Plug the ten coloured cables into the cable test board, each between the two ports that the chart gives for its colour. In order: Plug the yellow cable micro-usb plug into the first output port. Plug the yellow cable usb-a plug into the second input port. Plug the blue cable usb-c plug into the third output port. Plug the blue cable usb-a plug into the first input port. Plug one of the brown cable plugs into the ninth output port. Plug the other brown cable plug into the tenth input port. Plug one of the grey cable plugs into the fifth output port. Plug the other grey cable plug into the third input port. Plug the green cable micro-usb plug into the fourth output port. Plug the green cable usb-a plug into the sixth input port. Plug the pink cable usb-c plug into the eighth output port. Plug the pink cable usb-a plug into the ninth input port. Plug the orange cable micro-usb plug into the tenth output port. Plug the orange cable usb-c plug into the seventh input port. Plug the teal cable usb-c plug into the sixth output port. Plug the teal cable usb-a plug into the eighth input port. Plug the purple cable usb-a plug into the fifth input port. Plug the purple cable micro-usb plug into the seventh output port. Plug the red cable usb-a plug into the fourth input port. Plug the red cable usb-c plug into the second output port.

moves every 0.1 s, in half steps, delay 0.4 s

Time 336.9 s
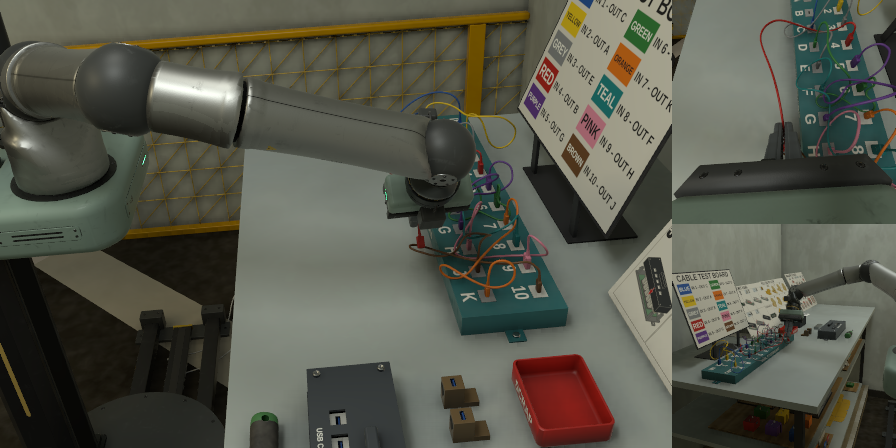C533 R521643473494582557599499512002e439570430

R497490501
hold
hold
hold
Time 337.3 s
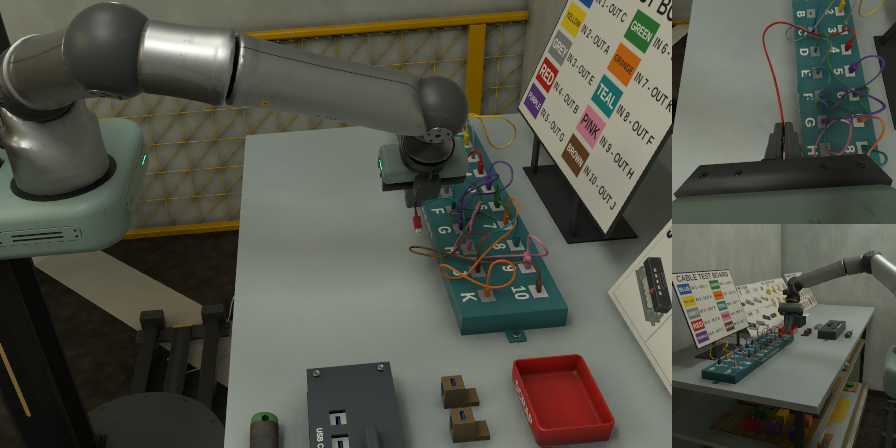C533 R520638474494586550599500511002e438561433

R492504507496506505500
R483508516489516508500
R472510531481530515500
R460514541476540522500
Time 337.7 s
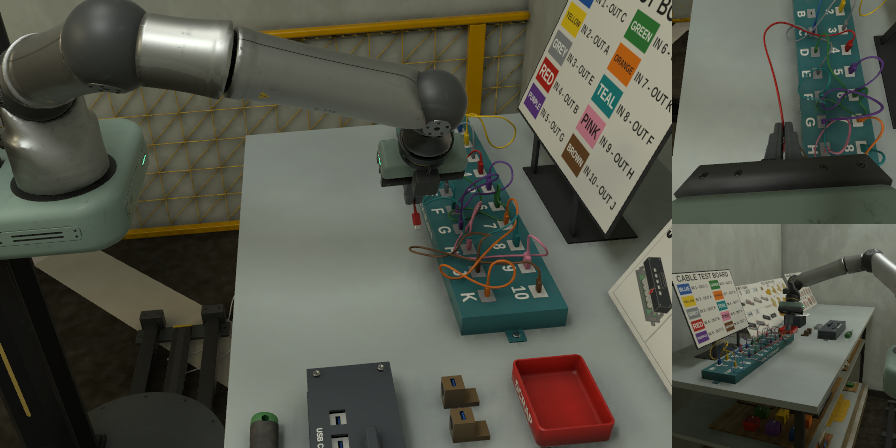C533 R520638474494586550599501511002e438561433

R455518547473546523500
R455520547472548522500e503434557
R455522547471550519500
R457524548472550517500
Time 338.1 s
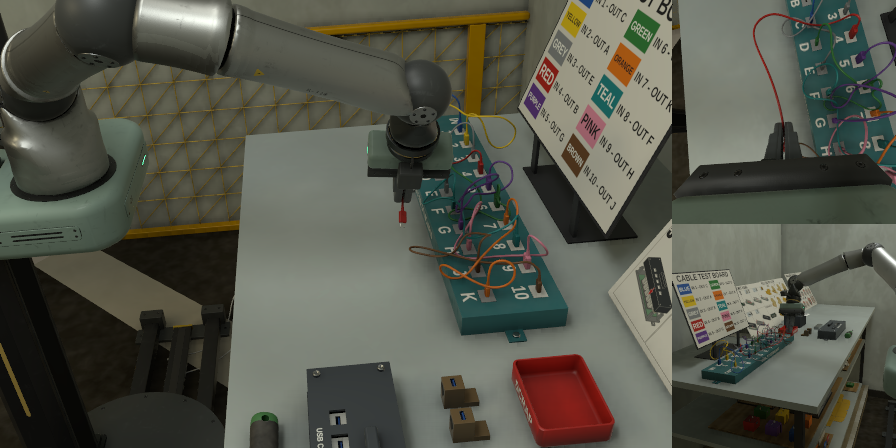C533 R514640480494591540599511490002e437551439

R461530548471550513500
R465536548471552510500
R466538550471552510500
R467538549471552508500
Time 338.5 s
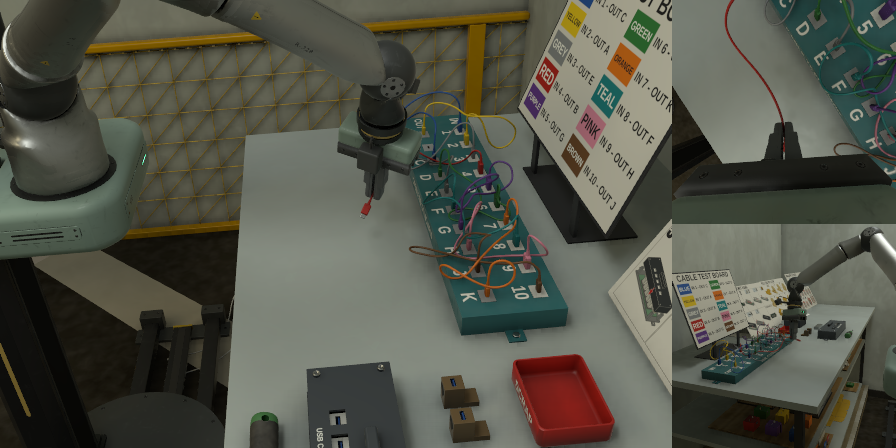C533 R503646492492598520583518447002e438537453

R471536541474546503500
R477534533479538501500
R485532522486524502500
R493530510493510501500
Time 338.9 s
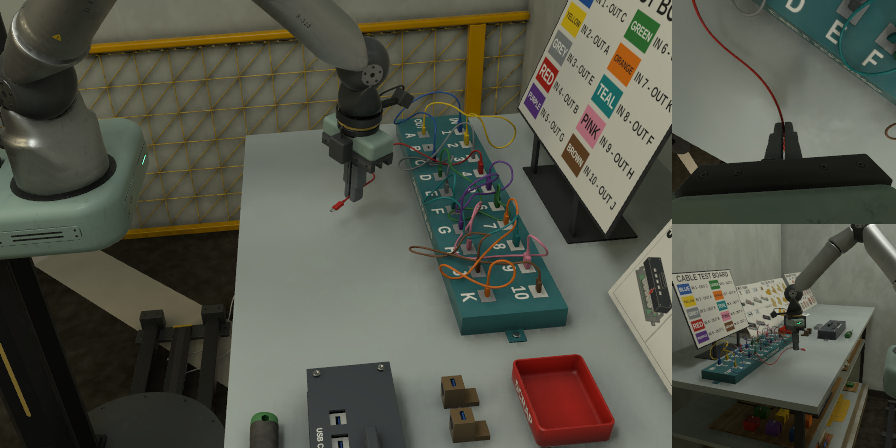C533 R496654502490599502555507417002e445530473

R496522503
R499512502
R500506500
hold
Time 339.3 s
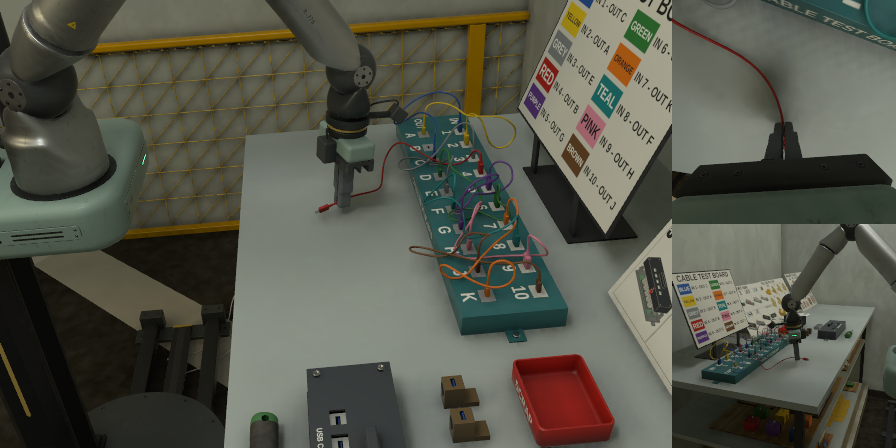C533 R493661506489599495542500409002e449531485

hold
hold
hold
R500500500500502500522
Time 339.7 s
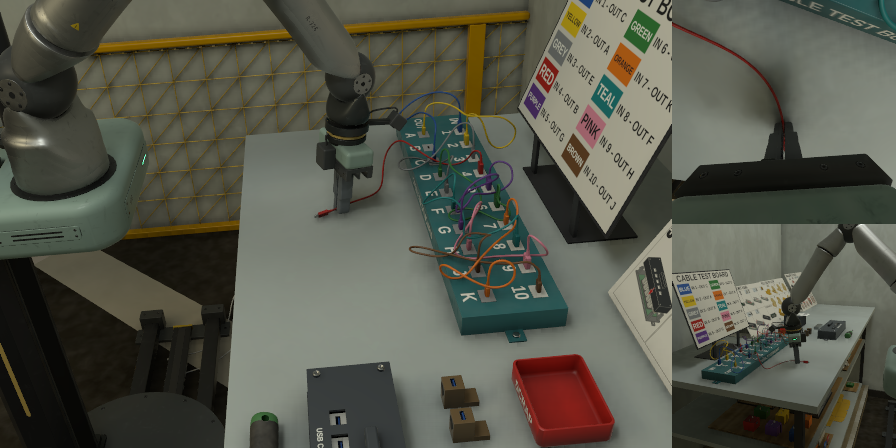C533 R493662507489599495542500409002e450532485

hold
R500500500500500500500
hold
hold
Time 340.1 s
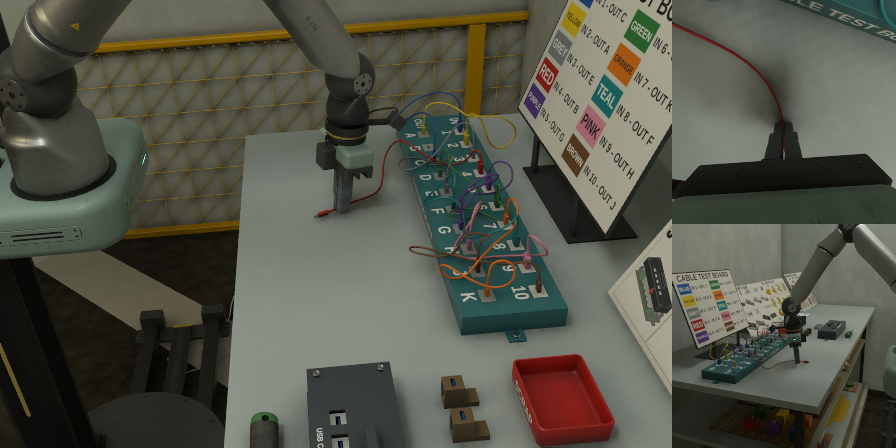C533 R493662507489599495542500409014e450532485

hold
hold
R500492500
R500484500499500502500
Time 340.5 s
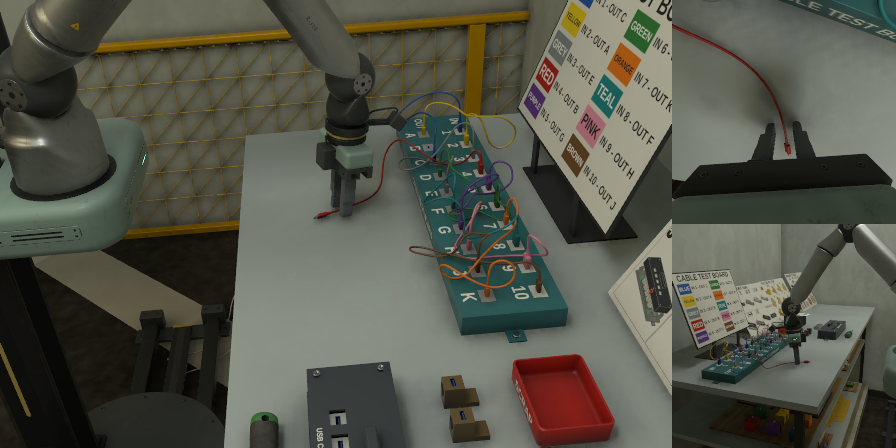C533 R493662507489599495542500409024e450532485

R500478500496500509500
R504478500491500518500e511514501
R505484503487500531500
R504490502482500542500
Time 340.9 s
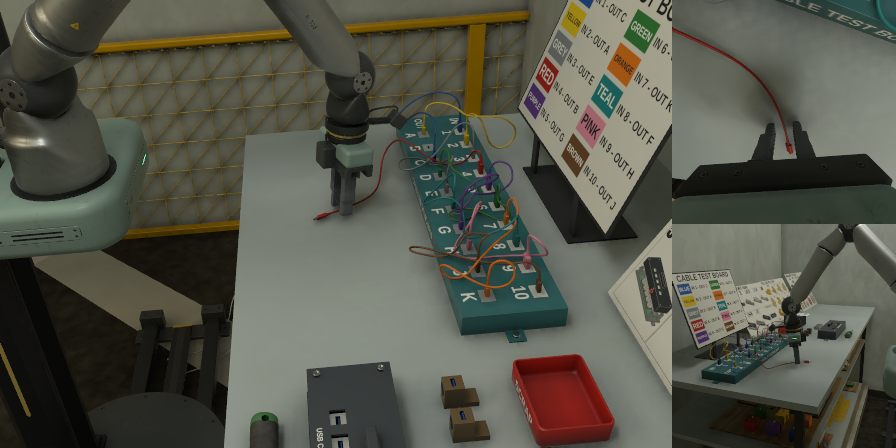C533 R493660506488599494542500409024e449531485

R505492503480500546500
R505490503480500546500
R505488503480500546500
R505490503478500545500
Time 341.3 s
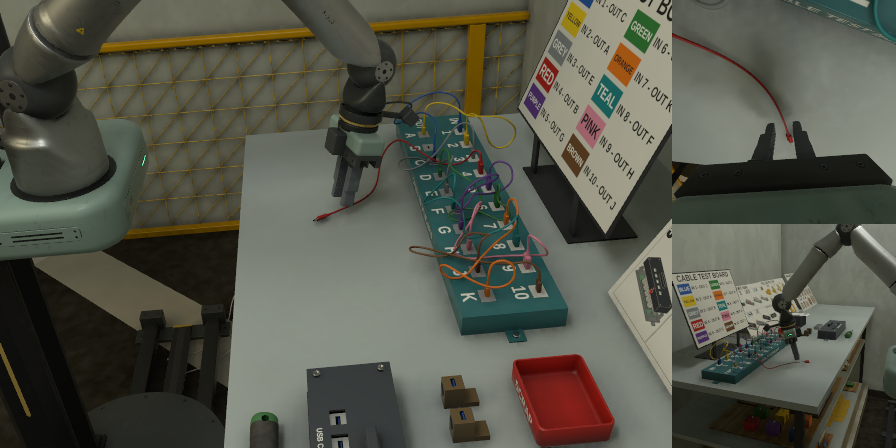C533 R494657507467593485542500409024e456538487

R504492502482498536500
R504494502488498525500
R502496501494500513500
R500500500
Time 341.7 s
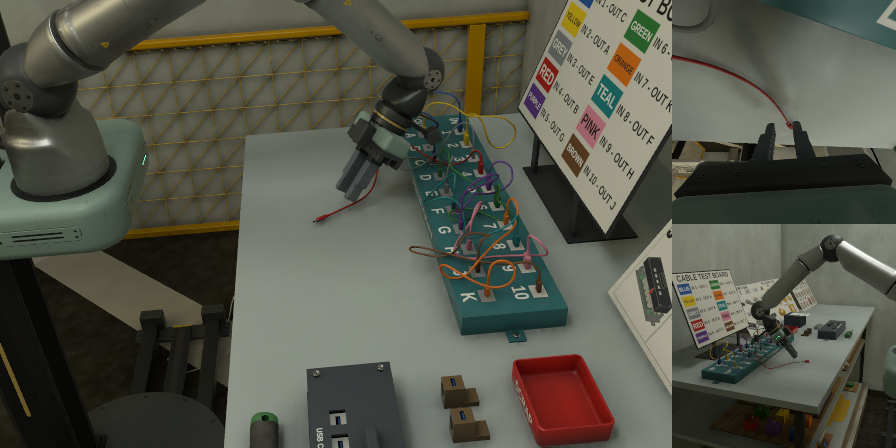C533 R495654507436571471542500409024e467554495

hold
hold
hold
hold
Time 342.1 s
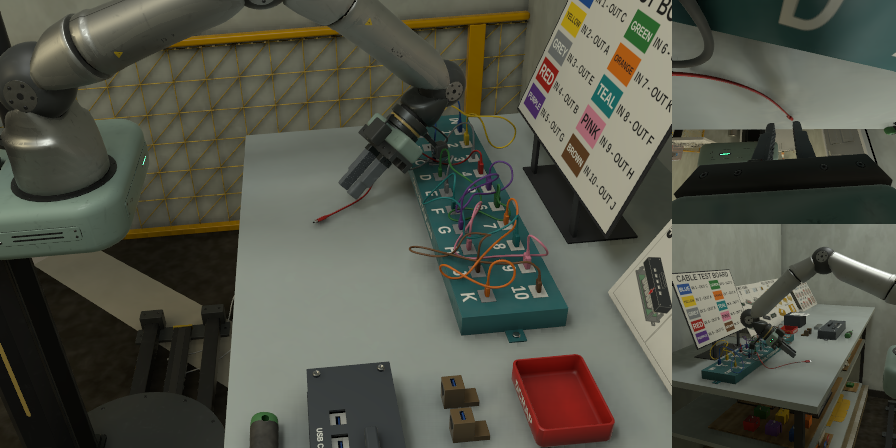C533 R495653508430564468542500409024e470560499

hold
hold
hold
hold
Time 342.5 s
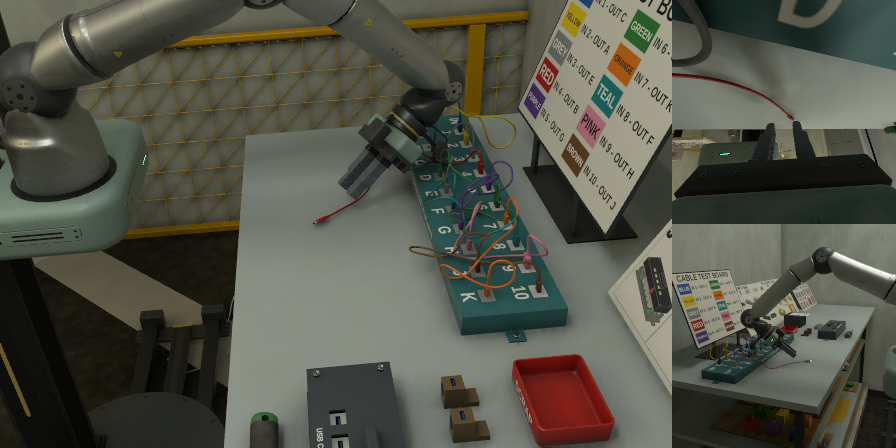C533 R495653508431564468542500409024e470560499

hold
hold
hold
hold
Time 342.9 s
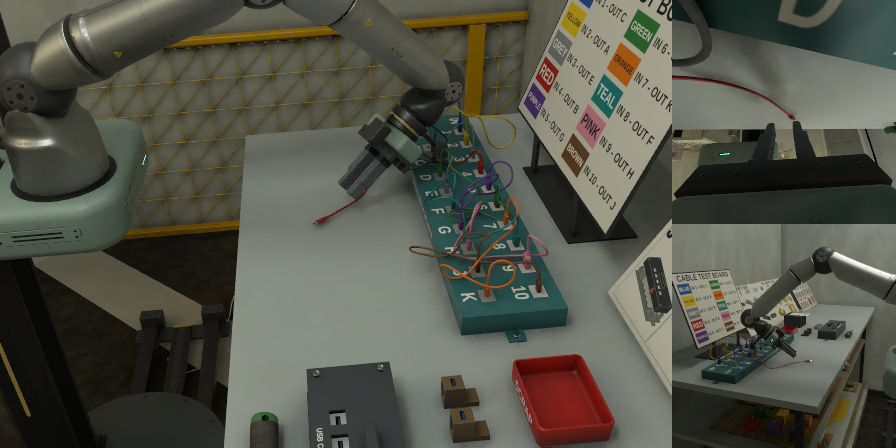C533 R495653508431565468542500409024e470560499

hold
hold
hold
hold
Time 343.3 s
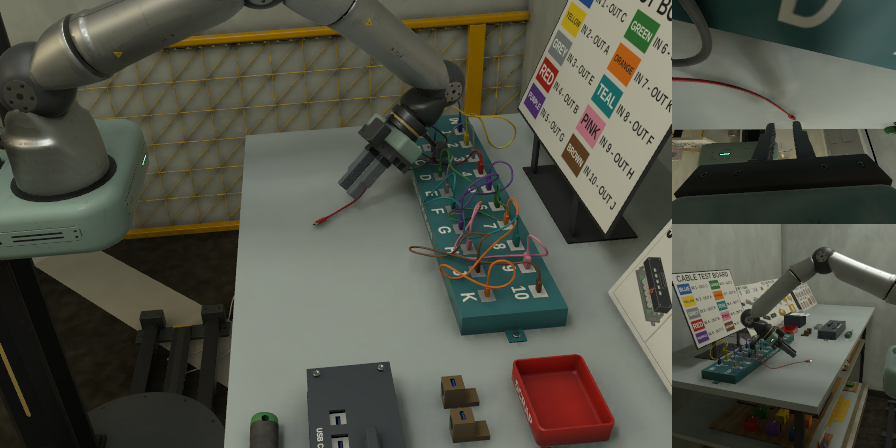C533 R495653508431565468542500409024e470560499

hold
hold
hold
hold
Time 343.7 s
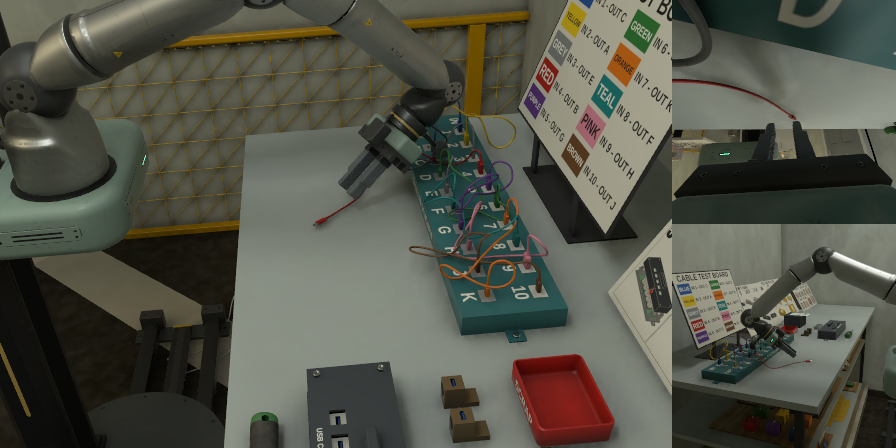C533 R495653508431565468542500409024e470560499

hold
hold
hold
hold
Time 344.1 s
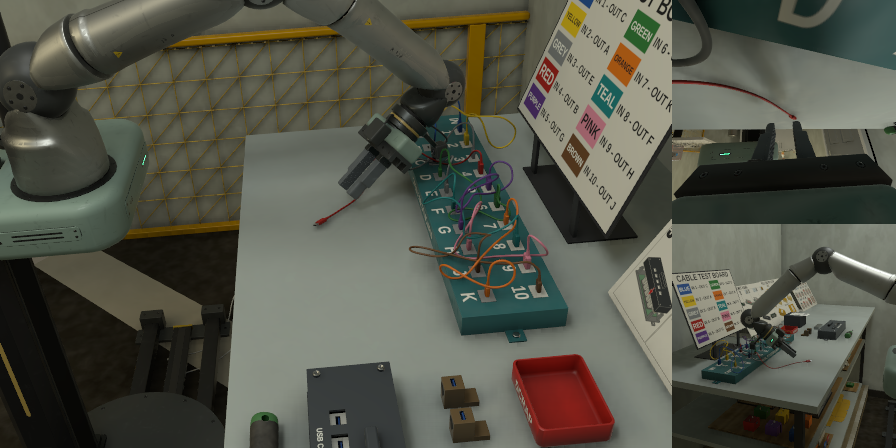C533 R495653508431565468542500409024e470560499

hold
hold
hold
hold
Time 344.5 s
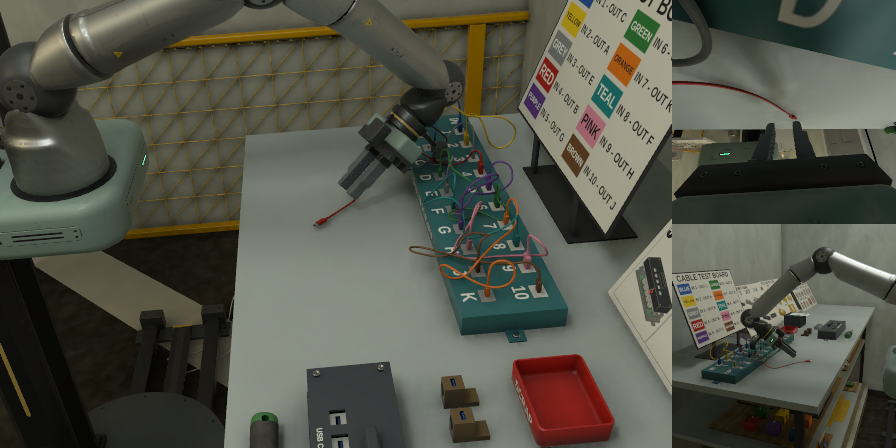C533 R495653508431565468542500409024e470560499

hold
hold
hold
hold
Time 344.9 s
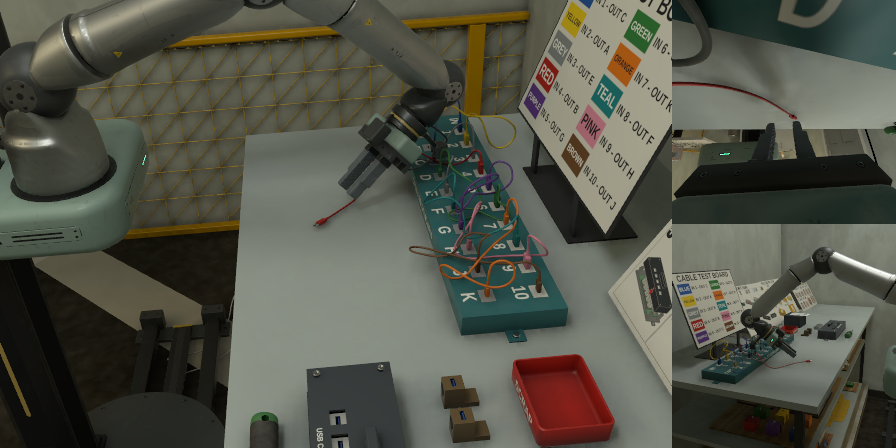C533 R495653508431565468542500409024e470560499

hold
hold
R498500499
R495500496500492500500
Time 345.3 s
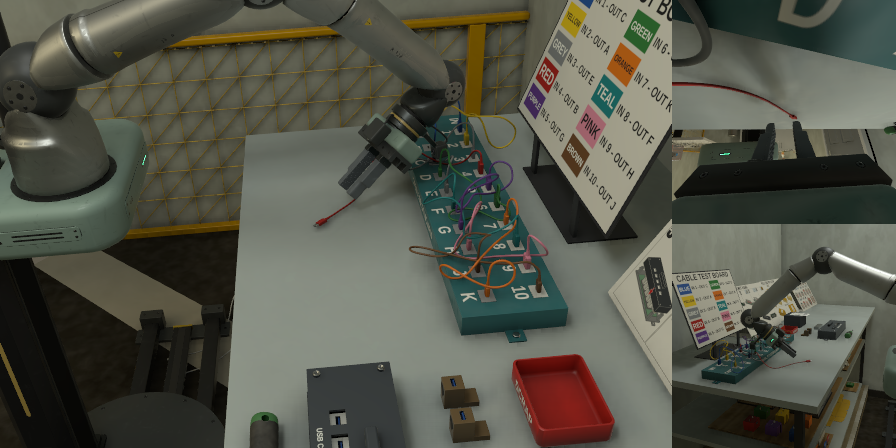C533 R495653508431565468542500409024e470560499

R489500490497484501500
R483502485496474503500
R478502480496468503500
R475500479496464505500
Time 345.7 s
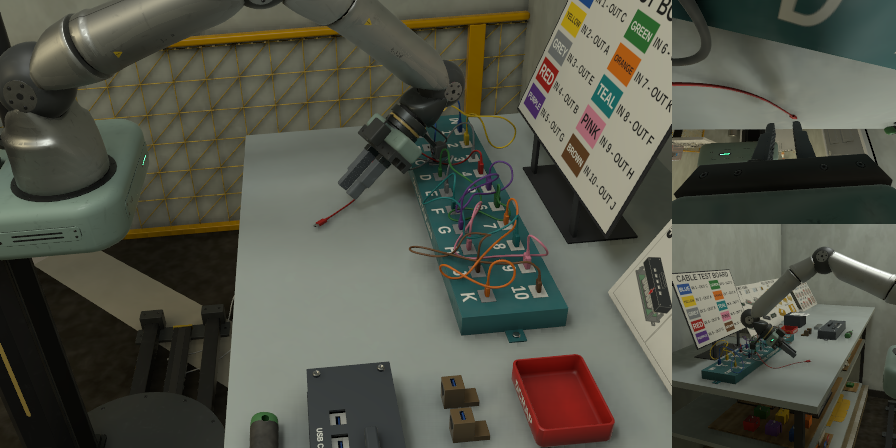C533 R495653507431564466544500410024e470559499

R473502478494466508500e494486508
R474512476496472509500
R477522475497482505500
R482526482
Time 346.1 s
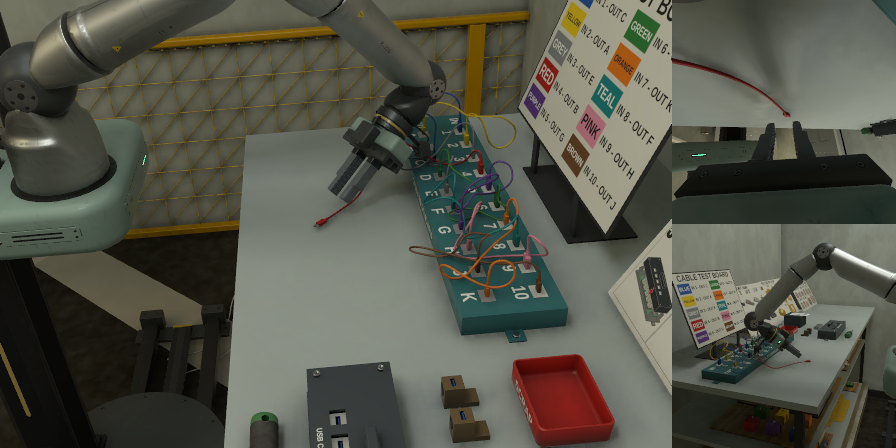C533 R490654503439562450563499422024e468555502

R489526490499498502500
R495522496
R500512500
R500504500
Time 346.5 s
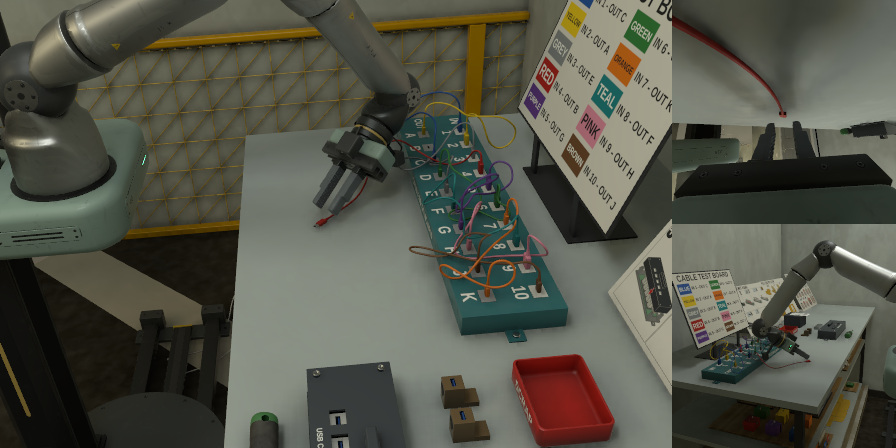C533 R485658498445558440574500432024e468555502

hold
hold
R500500500500500500476
hold
